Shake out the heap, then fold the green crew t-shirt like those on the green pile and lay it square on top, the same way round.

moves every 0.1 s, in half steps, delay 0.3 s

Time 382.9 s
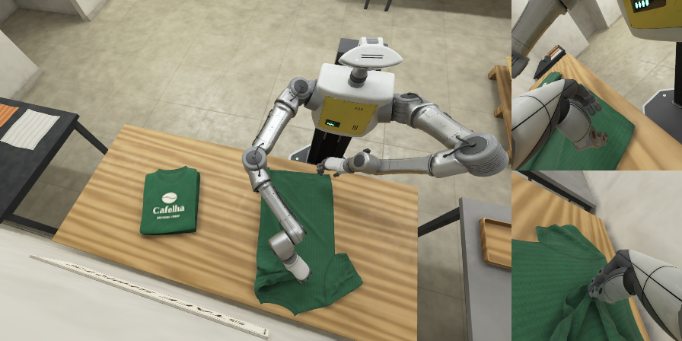C563 R534794277500600499568499426000t518548635i525554636m507555637r489552631e489733377 L575777385500600500589500454043t514479634i525420635m506420635r488419631e657671345

Rt506542475
Rt506542475
Rt506542475
Rt506542475
R497496503500502500500t506542475 L499502502t500499500i500502500m500502500r500502500
R480478503500508500500t506542475 L486502503498496499500t500498500m500501500r500503500
R458454503498514499500t506542475 L472502506498492499500t501488498i499507499m500504499r500503500
R447442503497518497500t506542475 L463500512498490499500t500498500i500502500m500502500
R445440505497518497500t506542475 L463502512500490500500t500494499i500504499m500503499e469516490
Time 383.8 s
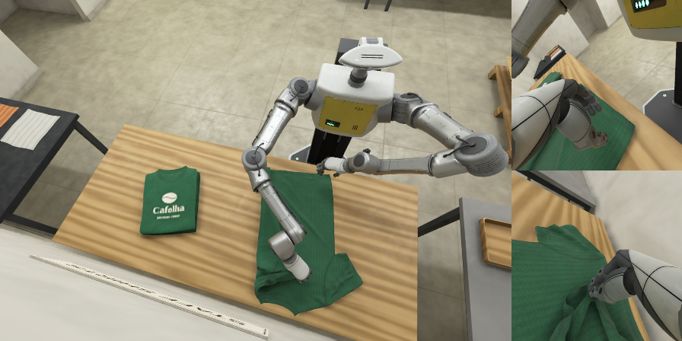C563 R533793277500600499566499425000t518548635i525554636m507555637r489552631e488732378 L574777385500600500589500455041t514478634i525421635m506421635r488421631e656671345

R443446504497518497500t506542475 L457504511500492500500t499504501i501498500m500500501e464518488
R438454504496518499500t506542475 L451504511500490500500
R437460508496516499500t506542475 L446504513500490500500
R435458507498516499500t506542475e472474523 L444506513499490502500
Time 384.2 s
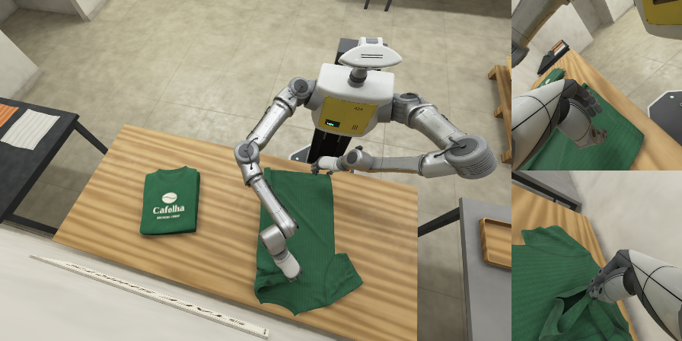C563 R522781277502600497556496417000t518548634i525554636m507555637r489552631e480726383 L566777387501600500592499461032t515472633i525425635m506424635r488422631e649674343

R437456508498516499500t506542475e472474522 L446506513499490502500m500500499
R438458506498516499500t506542475e477478521 L446506512499490502500
R437468508496516499500t506542475e475486520 L442508512499490502500
R436476505496516499500t506542475e479488522 L439512513499490502500e440520505
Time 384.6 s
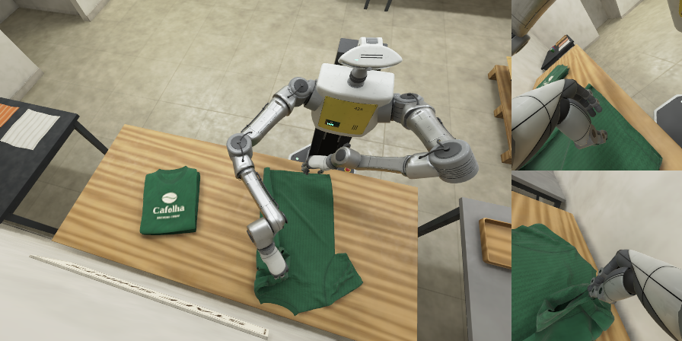C563 R508772278503600495546494411000t518548634i525554636m507555637r489552631e473721388 L554778389501600500595499468036t514476634i525423635m506423636r488422631e638677342

R436482505496516499500t506542475 L437512512499488502500e441520509
R437486508498516499500t506542475 L439514513500488500500e443522510
R438480506497516501500t506542475 L437510512499488502500e443520510
R438482506496516500500t506542475 L439514513499490502500e443522510
